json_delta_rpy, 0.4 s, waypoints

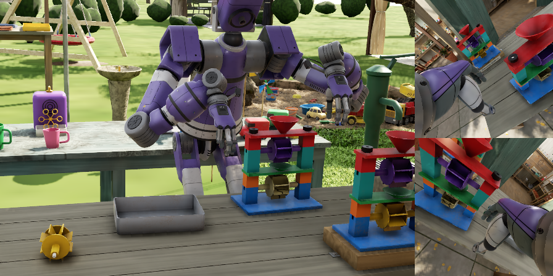R 409 -130 157, -3 -1 -100, 100 -5 -3, 67, tips 15 4 124, 24 85 126, 6 89 125, -10 40 66. L 480 212 257, 0 0 -100, -99 11 0, 67, tips 15 -4 124, 24 -85 126, 6 -89 125, -9 -40 67. Base. Camera 2098 -792 665, -91 32 -25, 33 94 4

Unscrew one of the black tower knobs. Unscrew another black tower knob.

{"right": {"position": {"x": 32.6, "y": 1.1, "z": 84.1}, "rotation": {"roll": 0.5, "pitch": -0.3, "yaw": -7.7}, "grip": 0.48, "thumb": {"thumb_x": 0.0, "thumb_y": 11.8, "thumb_z": 0.1}, "index": {"index_x": 0.1, "index_y": -9.5, "index_z": 0.1}, "middle": {"middle_x": 1.0, "middle_y": -12.2, "middle_z": 0.1}, "ring": {"ring_x": 0.1, "ring_y": 0.1, "ring_z": 0.3}}, "left": {"position": {"x": 23.3, "y": -65.9, "z": 29.1}, "rotation": {"roll": -0.4, "pitch": 0.2, "yaw": -8.1}, "grip": 0.48, "thumb": {"thumb_x": 0.0, "thumb_y": -11.8, "thumb_z": 0.1}, "index": {"index_x": 0.1, "index_y": 9.5, "index_z": 0.1}, "middle": {"middle_x": 0.0, "middle_y": 11.5, "middle_z": 0.0}, "ring": {"ring_x": 0.0, "ring_y": 0.0, "ring_z": -0.1}}, "base": {"forward": -0.1, "left": 0.0, "turn_left": 0.0}}
